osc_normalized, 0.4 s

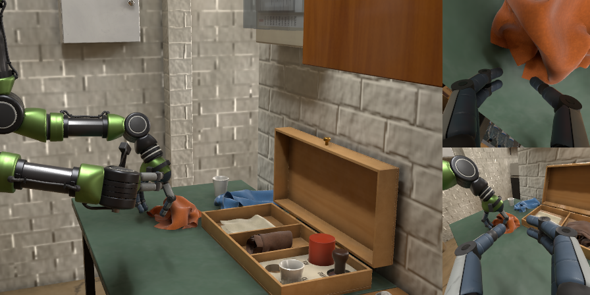R 401 -68 206, 69 70 -21, 71 -70 0, 34, tips 0 -26 145, 12 25 147, -12 25 146. L 469 160 48, -8 7 -99, 72 -69 -10, 45, tips 0 32 145, 12 -30 147, -12 -31 147. Base. Camera 102 -1365 586, 34 91 -23, 94 -35 0

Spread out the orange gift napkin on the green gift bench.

[0.000, 0.000, 0.000, 0.000, 0.000, 0.000, 0.46, 0.000, 0.000, 0.000, 0.000, 0.000, 0.000, 0.000, 0.000, 0.000, -0.001, 0.000, -0.113, 0.000, 0.000, 0.000, 0.28, 0.000, 0.000, 0.000, 0.000, 0.000, 0.000, 0.000, 0.000, 0.000, 0.000, 0.000, 0.000]
